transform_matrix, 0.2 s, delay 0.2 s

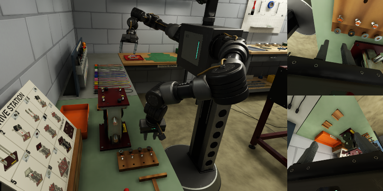R 454 -333 1123, 25 40 -88, -85 53 0, 100. L 449 305 846, -3 -33 -94, 100 -8 -1, 34. Camera 667 950 1394, -24 -87 -43, -97 24 4
right matrix: -0.471 -0.846 0.252 0.454 -0.745 0.534 0.400 -0.333 -0.473 0.001 -0.881 1.123; gripper: 0.100
left matrix: 0.068 0.997 -0.034 0.449 0.940 -0.076 -0.334 0.305 -0.335 -0.010 -0.942 0.846; gripper: 0.034

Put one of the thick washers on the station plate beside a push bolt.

right matrix: -0.472 -0.845 0.252 0.455 -0.745 0.535 0.400 -0.333 -0.473 0.001 -0.881 1.122
left matrix: 0.013 1.000 -0.004 0.451 0.940 -0.014 -0.342 0.305 -0.342 0.001 -0.940 0.817
